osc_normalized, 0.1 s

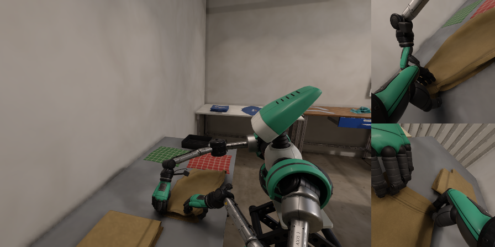R 599 129 17, 0 1 -100, 9 100 1, 0, tips 14 45 121, 16 59 126, 4 58 125, -12 52 122, -28 54 109. L 446 127 28, 19 -9 -98, -88 42 -22, 46, tips 15 -16 124, 21 -77 126, 4 -78 125, -12 -78 121, -28 -81 109. Base. Camera 340 830 681, 20 -94 -29, -98 -20 -1

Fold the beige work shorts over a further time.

[0.000, 0.000, 0.000, 0.000, 0.000, 0.000, 1.00, 0.000, 0.000, 0.000, 0.000, 0.000, 0.000, 0.000, 0.000, 0.000, 0.000, 0.000, 0.000, 0.000, 0.000, 0.000, 0.004, 0.000, -0.012, 0.000, 0.000, 0.000, 0.02, 0.000, 0.000, 0.000, 0.000, 0.000, 0.000, 0.000, 0.000, 0.000, 0.000, 0.000, 0.000, 0.000, 0.000, 0.000, 0.000, 0.000, 0.000]
